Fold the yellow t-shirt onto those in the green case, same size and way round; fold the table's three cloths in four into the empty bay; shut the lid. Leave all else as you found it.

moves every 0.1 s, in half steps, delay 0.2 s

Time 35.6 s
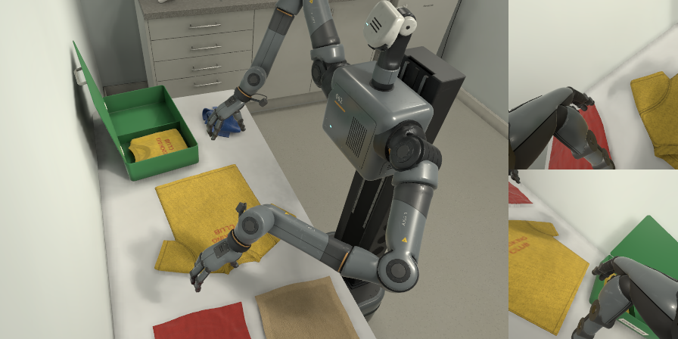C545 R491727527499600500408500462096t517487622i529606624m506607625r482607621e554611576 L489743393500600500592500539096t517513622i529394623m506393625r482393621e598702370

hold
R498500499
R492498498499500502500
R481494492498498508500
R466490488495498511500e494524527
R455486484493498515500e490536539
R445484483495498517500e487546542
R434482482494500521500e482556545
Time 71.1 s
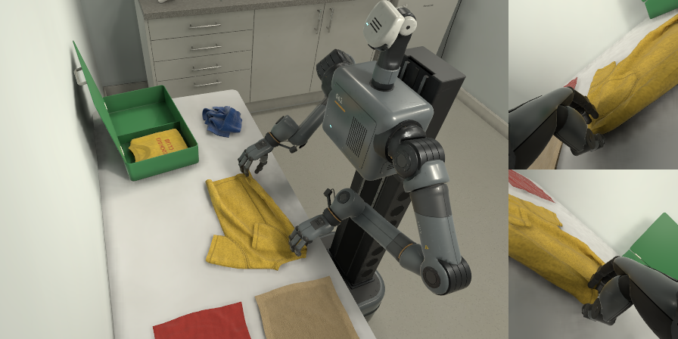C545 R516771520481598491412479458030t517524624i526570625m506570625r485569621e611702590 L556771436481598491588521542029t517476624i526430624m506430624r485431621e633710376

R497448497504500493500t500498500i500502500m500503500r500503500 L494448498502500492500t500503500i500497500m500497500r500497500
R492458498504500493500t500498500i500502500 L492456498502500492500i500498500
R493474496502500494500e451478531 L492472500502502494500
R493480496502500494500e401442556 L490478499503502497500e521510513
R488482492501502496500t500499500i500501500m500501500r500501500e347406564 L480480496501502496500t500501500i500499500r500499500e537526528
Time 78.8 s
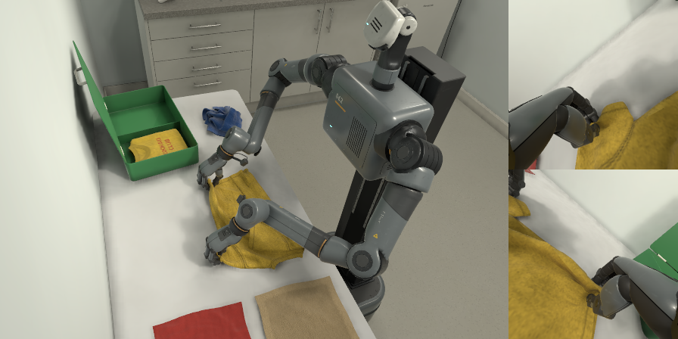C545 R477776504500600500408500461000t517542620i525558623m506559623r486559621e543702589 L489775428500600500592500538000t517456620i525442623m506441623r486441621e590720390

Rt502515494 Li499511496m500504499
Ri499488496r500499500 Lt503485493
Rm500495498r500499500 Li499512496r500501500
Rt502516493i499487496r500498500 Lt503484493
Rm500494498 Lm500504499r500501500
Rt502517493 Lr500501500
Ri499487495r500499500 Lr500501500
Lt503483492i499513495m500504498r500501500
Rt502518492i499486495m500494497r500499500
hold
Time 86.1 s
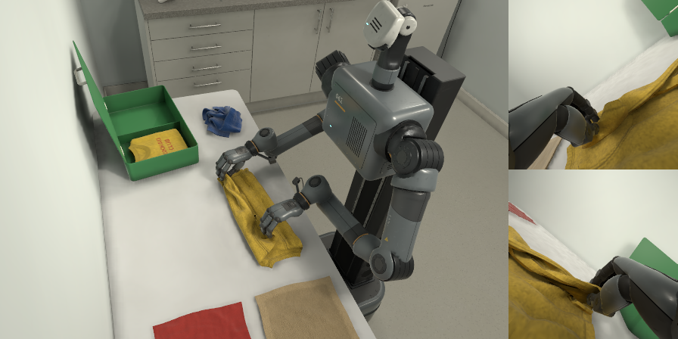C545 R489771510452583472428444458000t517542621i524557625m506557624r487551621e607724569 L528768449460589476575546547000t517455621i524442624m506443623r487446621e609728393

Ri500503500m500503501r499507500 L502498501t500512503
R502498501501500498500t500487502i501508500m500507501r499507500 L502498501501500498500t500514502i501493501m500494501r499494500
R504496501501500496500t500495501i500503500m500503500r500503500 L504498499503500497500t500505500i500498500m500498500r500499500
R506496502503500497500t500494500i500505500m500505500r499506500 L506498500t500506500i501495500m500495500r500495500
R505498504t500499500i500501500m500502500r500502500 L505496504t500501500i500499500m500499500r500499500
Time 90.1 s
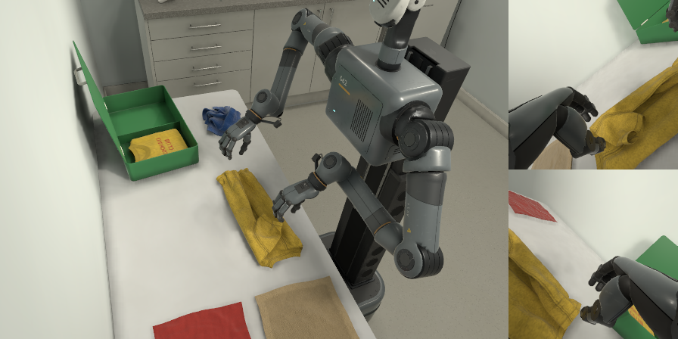C545 R499745516484598488421480443041t517518624i526575625m506575625r485576621e562660606 L542745450484599494592517535040t516482624i526425625m506424625r485424621e616705382

R500498433505472497500 L507500483500524494500
R502498425505470497500 L508500481502528494500
R505500422506468495500 L510502482501530496500
R505500422507468496500 L510502482500530494500
R506498425507468498500 L509504484500528494500e505442464
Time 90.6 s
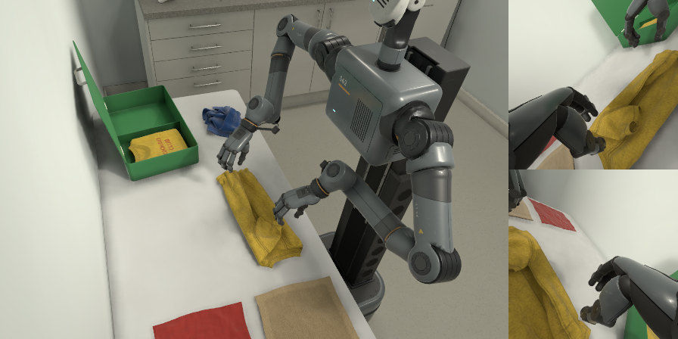C545 R499745499488599490435485425041t517518624i526575625m506575625r485576621e548664601 L544745446488599497598513515040t516482624i526425625m506424625r485424621e619695374

R508498427505468497500i500499500r500499500 L507504485500528494500m500501500r500501500e503446470
R510498428506468495500 L509504486500530494500e508446473
R511500430506470495500 L508504488502530494500e506450479
R513500431506468495500 L508504488502530494500
R514500433507468498500 L507506490500528494500
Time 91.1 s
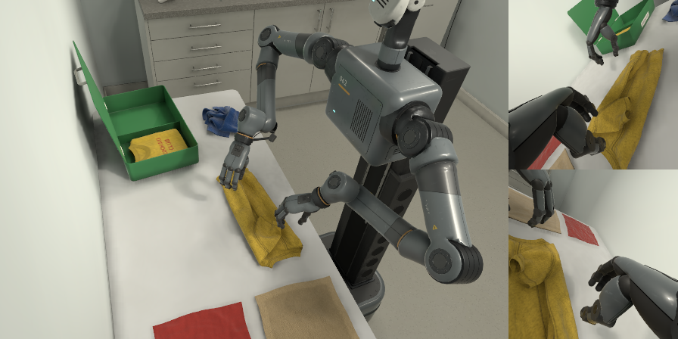C545 R502745479494600494460492409041t517518624i526575625m506575625r485575621e531670590 L547746442493600499599507487040t516482624i526425625m506425625r485425621e622681365

R516498434505470497500 L505506491500528494500
R517500436506470495500 L505508491500530494500
R521502439506470495500 L504508493499530496500
R523502440505470497500 L506508495501530496500
R524506441502472499500 L505510497501530498500
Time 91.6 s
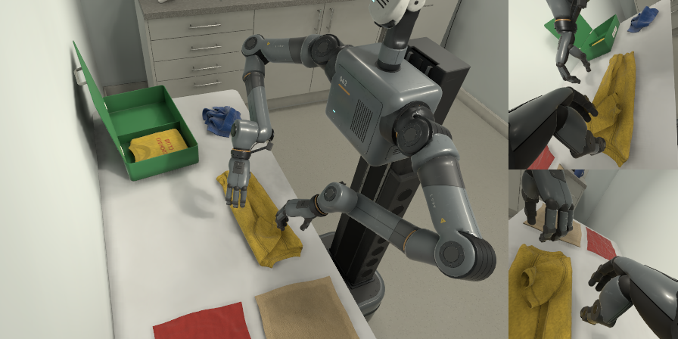C545 R506746462499600499488498401040t517518624i526575625m506575625r485575621e516672574 L548748439498600500592502460040t516482624i526425625m506425625r485425621e621670361

R526512441502474501500e470504434 L505512497502532501500
R528518444502476501500 L503518497502532501500
R528522444502476501500 L505522497502532501500
R529528446500476500500 L504524499502532501500
R531532447500476500500 L504526499502532501500
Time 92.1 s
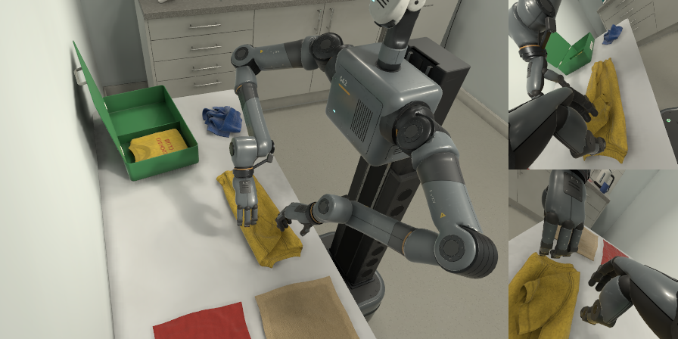C545 R513749446500600502513502401040t517518624i526575625m506575625r485575621e507673556 L550752439499600501577501436040t516482624i526425625m506425625r485425621e618664360

R532536449502476501500 L504530499500532500500
R532538451502478501500 L504532499500532500500
R530536457500480500500 L504528499502528501500
R528530465500482500500 L504524499501524502500
R523524473499486502500 L504520501499518502500
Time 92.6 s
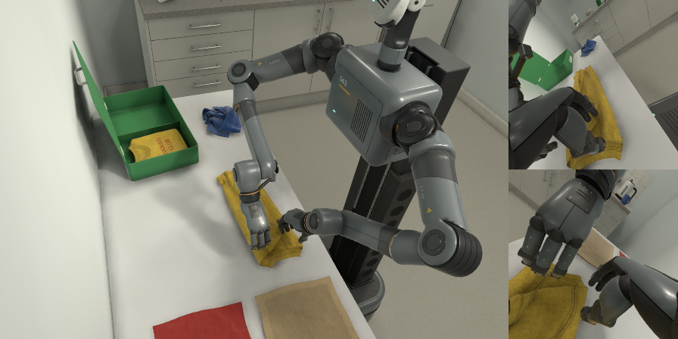C545 R521759432499600503534503406040t517518624i526575625m506575625r485575621e505677538 L551759438498600502554502416040t516482624i526425625m506425625r485425621e609661359

R516516482499490502500 L502514501500512500500
R509508490500494500500 L500506500501506498500
hold
hold
L502500501500500500500
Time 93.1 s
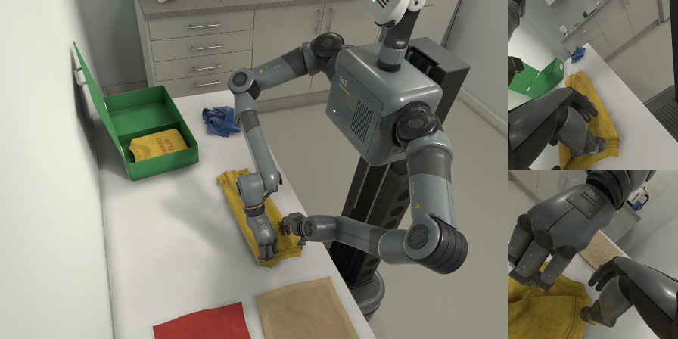C545 R526764427498600503544504410040t517518624i526575625m506575625r485575621e506680528 L551763438498600503543503410040t516482624i526425625m506425625r485425621e601659360

R499502502 L502502501
R499516502 L499516502
R499532504 L499532502
R499536504 L499536502
R499534504 L499532502
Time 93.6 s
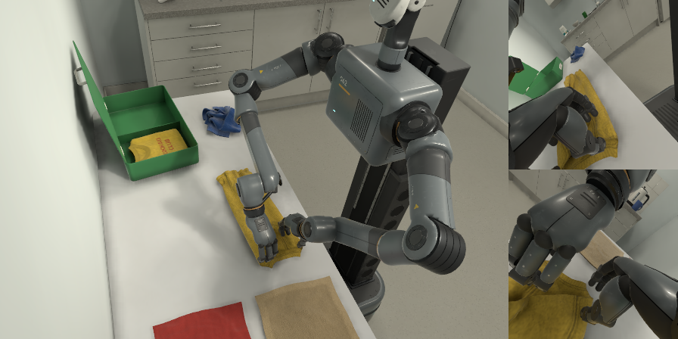C545 R526766427498600503543504410040t517518624i526575625m506575625r485575621e506680528 L551766439498600503543503410040t516482624i526425625m506425625r485425621e601660360

R499528502 L499526502
R501524502 L499522502
R501518502e504504495 L499518502
R500514500e502502494 L499514502
R498510499e501502496 L500510500
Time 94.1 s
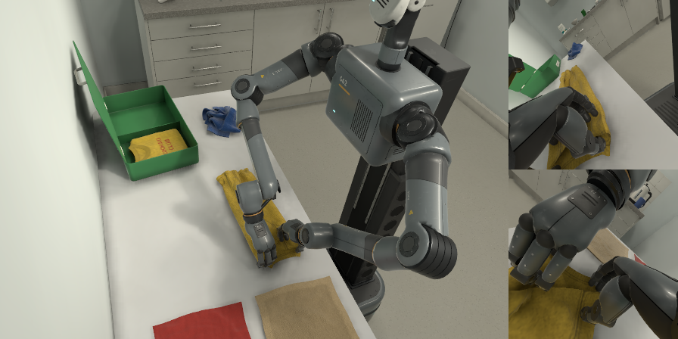C545 R525774428499600503543504410040t517518624i526575625m506575625r485575621e508684527 L551773439498600503543503410040t516482624i526425625m506425625r485425621e600667362

R500508500t500501500
L501506498t501499500m500499500
R499508502i500501500
Ri500499500r500496500 Lt501496500i500503500m500501500r500504500
Rt500511498i500494499m500497499r501494500 Lt501486498i499508499m500504500r501506500
Rt501521496i499489498m500494499 Lt502476495i499514497m500507499
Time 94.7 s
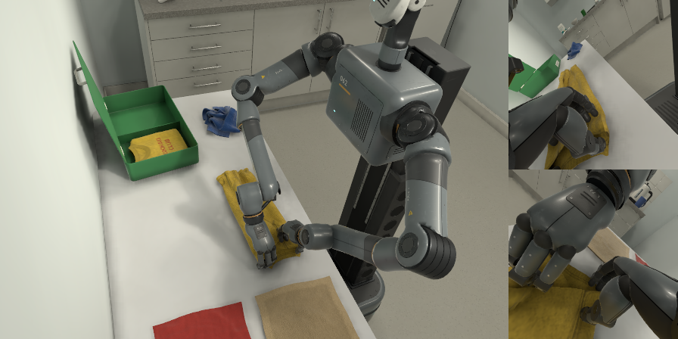C545 R525775428498600503543504410041t517517624i526574625m506575625r485575621e508684526 L551774439498600503543504410040t516482624i526425625m506425624r485425621e600669362

Rt502527493i499486497m500492498 Lt502475493i499515496m500508498r500505500
Ri499489498m500493499r500497500 Lt501488497i499509498m500506499r500505500
Rt501507499i500495500r500495500 Lt500500501i500502500r500505500
Rt500497502i500500501r500495500 Lt500506502i500499501m500502501r500504500
Rt500495503m500498501r500496500 Lt500505502i500499501r500503500
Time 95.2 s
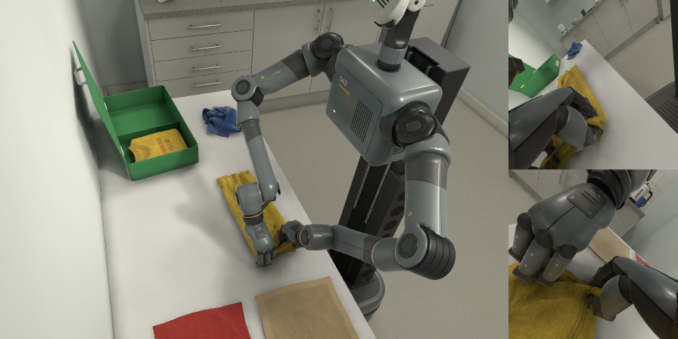C545 R525775428498600503543504410006t518541618i525561622m506567623r486568621e508685526 L551775439498600503543504410007t518459619i525439622m506433623r486434621e600669362

Rt499494502i500503501m500500501r500499500 Lt500506502i500497502m500500501r500500499
Rt499489503i501506502m500503501r500504500 Lt499508502i501494502m500498501r500496500
Rt499487503i501509502m500504501r499506500 Lt499510502i501492501m500496501r499493500
Rt499487502m500504501r499506500 Lt500509501
Rt499489502i501507501r500503500 Lt500508501i501493501m500496501
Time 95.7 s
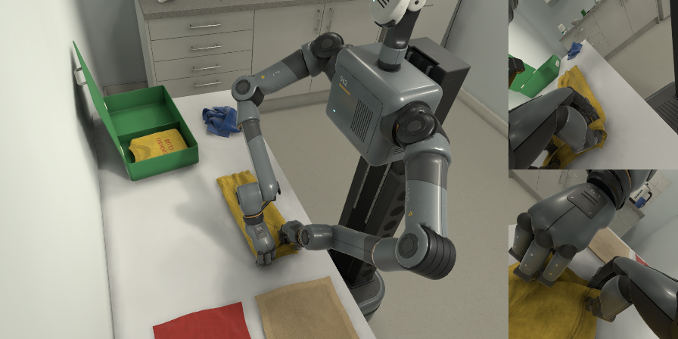C545 R525775428498600503544503410016t517533622i525564624m506567624r486566621e508685526 L551774439498600503543504410018t517469623i525436624m506433624r486435621e600669362

Rt499491501
Rt500493501i500505500 Lt500505501i500496501
Rt500499500i500500501m500498500r500498500 Lt500500501i500500501m500501500r500502500
Rt501509498i500495499m500498499r501494500 Lt501491498i500504499m500502499r500505500
Rt502519496i499490498m500495499 Lt502480495i499510498m500505499r500505500
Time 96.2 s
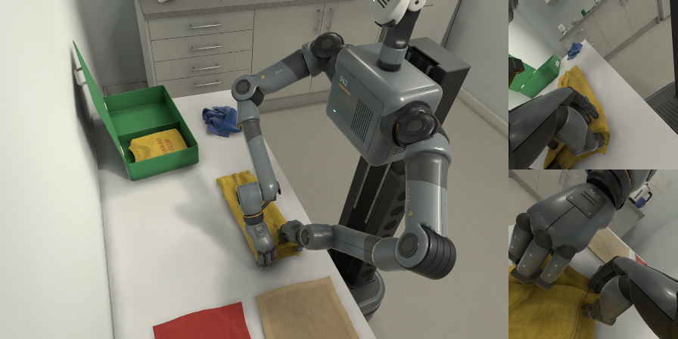C545 R525775428498600503543503410029t517524623i526570624m506570625r485570621e508685526 L551774439498600503543504410029t517476624i526430625m506430624r485430621e600669362

Rt503526492i499486496m500494498 Lt502474492i499514496m500507498r500504500
Rm500494498r500498500 Lt502482494m500506499
Rt501511496i499493498m500495499r500497500 Lt501490496i499507498m500505499r500503500
Rt500507498i500495499r500497500 Lt501493498r500503500
Rt501509497i499493498m500497500r500497500 Lt501492497i499508498m500504499r500503500
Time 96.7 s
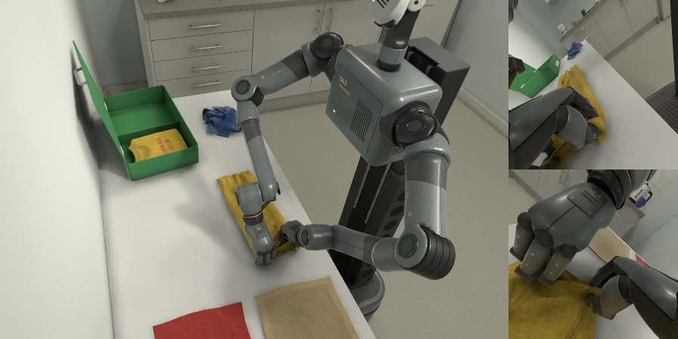C545 R525775428498600503543504410002t518543619i525559622m506563623r486564621e508685526 L551775439498600503543504410002t518457619i525440623m506436623r486436621e600669362

Rt501512495i499491497m500496499r500497500 Lt501489495i499509497m500505499r500503500
Ri499490497m500495499r500497500 Lt501488495i499510497m500506499r500503500
Rt501513495 Lt501487495
Ri499489497m500495499r500498500 Li499511497
Rt502514494 Lt502486494i499512496m500505498r500502500
Rt502515494i499488496m500495498r500498500 Lm500506498
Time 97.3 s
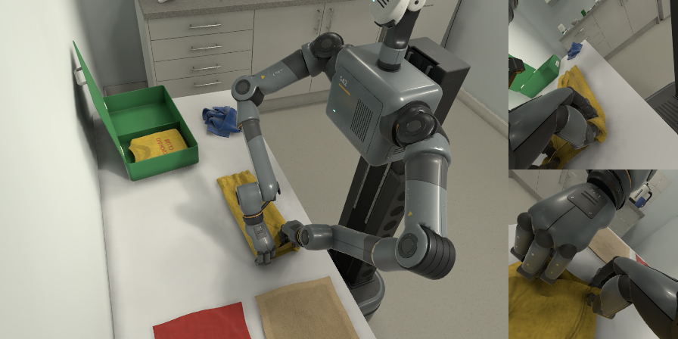C545 R525775428498600503543503410000t518543620i525559623m506560623r486558621e509685526 L551774439498600503543504410001t518457620i525440623m506439623r486441621e600669362

Rm500494498 Lr500502500
hold
Rt502516493i499487495r500499500 Lt502485494
Lm500506498
Li499513496
Lr500502499
Lt502485493
Lt502484493i499513495m500507498
hold
Li499514495
Lr500502500
Lt502483493
hold
R499496504 L500498500
R496486505500500500500 L499486502498500499500t502483492m500507497
R495472509 L498472508t502483492
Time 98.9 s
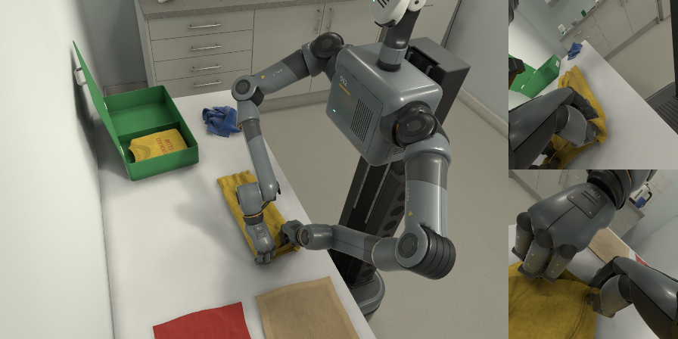C545 R525775428498600503543503410000t518543621i525559624m506559624r487556621e508685526 L551774439498600503543504410000t518457621i525440624m506441624r487444621e600669362

R493460515498500499500m500494498r500499500 L493460515498500499500i499515494r500501500
R490454520 L492454520496500499500
R487448523496500499500 L489450524e475466499
R488450526t502517493 L488450526499500498500e472468502
R487452529499500498500 L487450529497500497500e470470503
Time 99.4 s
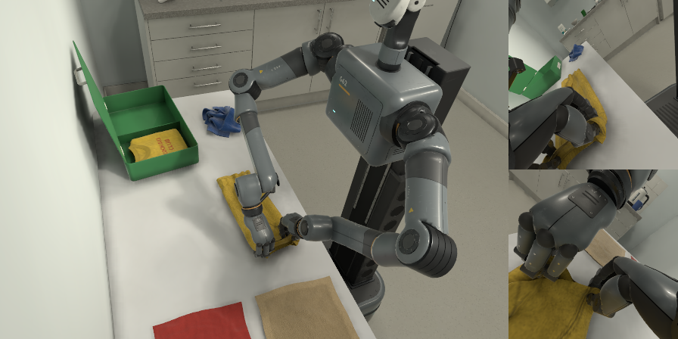C545 R524767431499600502544502410000t518543621i525559624m506558624r487555621e506680531 L550766442498600501543502410000t518457621i525440624m506441624r487445621e599664361

R484454531497500497500i499486495 L486454533
R484454533497500497500m500494497r500499500 L483454535496500499500
R482456538497500497500i499485495 L482456538494500498500m500507497
R479460542497500497500t502517492 L481460542495500496500
R479464542494500498500 L480464544497500497500
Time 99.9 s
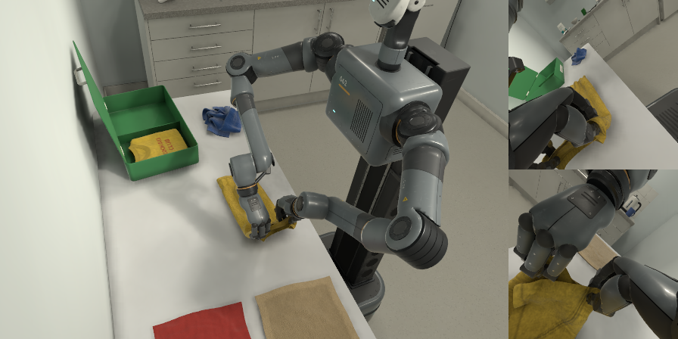C545 R520754439500600499543499410000t518543621i525559624m506559624r487554621e503672542 L546754450500600499543499410000t518457621i525440624m506441624r487445621e591657362

R478468544494500498500t502518492m500493497e503464545 L478468545496500499500
R478472545497500497500i499485494 L477470547494500498500
R475474547497500497500 L477472547494500498500
R475476549495500496500r500499500 L474476551494500498500
R475480553495500496500 L473480553495500496500
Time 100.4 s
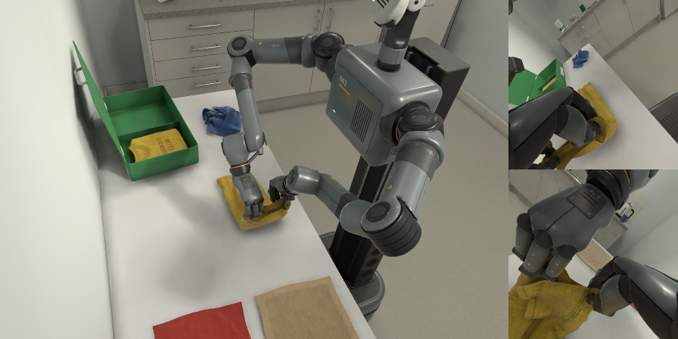C545 R515745450502600494543494410000t518543621i525559625m506558624r487554621e504662555 L541744462502600494543494410000t518457621i525440624m506441624r487445621e578654368

R475484553495500496500 L475484553495500496500
R473492553495500496500 L475490553494500498500
R473498553495500496500 L473498553494500498500
R473502553495500496500 L473502554494500498500e450502554
R473506553494500498500 L473504554494500498500e453502557
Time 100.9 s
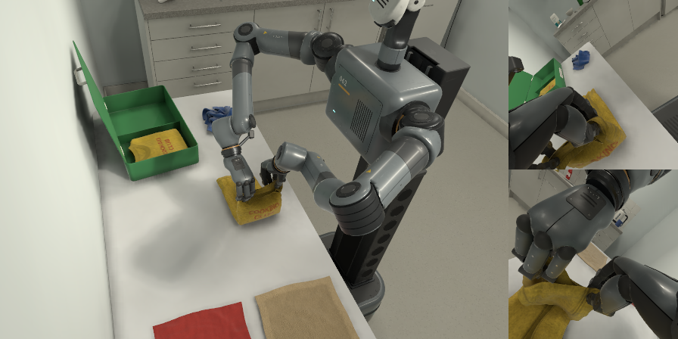C545 R508740464505599489543488410000t518543621i525559625m506558624r487553621e509658568 L534739475505599489543488410000t518457621i525440624m506441624r487445621e563653379

R473508553494500498500 L475506555494500498500e457502558
R473510553495500496500 L475510553494500498500e461504559
R474512551495500496500 L476512551494500498500
R475518549 L475518549496500499500
R475526547496500499500 L477524547496500499500
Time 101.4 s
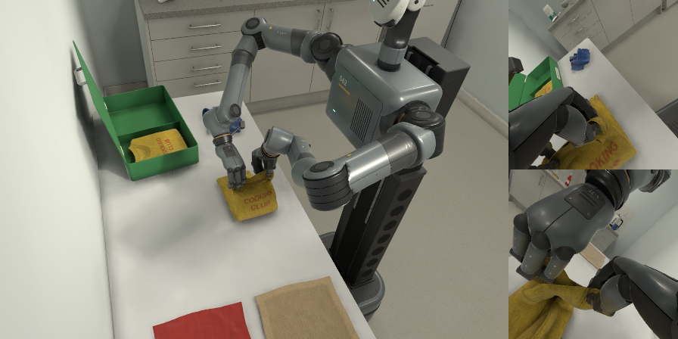C545 R501741478508598483542482411000t518543621i525559625m506558624r487553621e515657578 L527741490507598483542481411000t518457621i525440624m506441624r487445621e550654394

R478534545495500496500e510510509 L478532545496500499500
R478538544495500496500 L480538544496500499500
R482540538 L481542540496500499500t502482492
R484542533496500499500 L483542535496500499500
R485546529 L485544529
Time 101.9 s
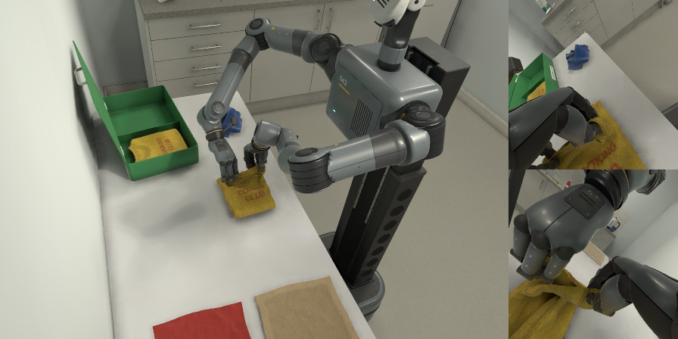C545 R495748490510597479542476412000t518543621i525559625m506558624r487553621e519660581 L521748502510597479542477412000t518457621i525440624m506441624r487445621e544659410

R487548528498500499500 L488548526498500499500
R489546522 L489546522498500499500
R490542518498500499500 L492542519498500499500
R494534513 L494532513r500501500e503518526
R496524507 L498524508e500508519
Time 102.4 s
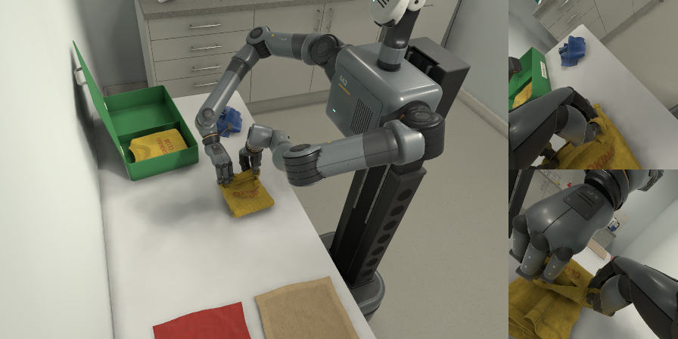C545 R491760498511596476542474413000t518544621i525559625m506558624r487553621e520668580 L517760510511596476541473413000t518457621i525440624m506441624r487445621e543667422

R498512501500500500500 L499512502e500504508
R500504500
L500500500500500500500
hold
hold
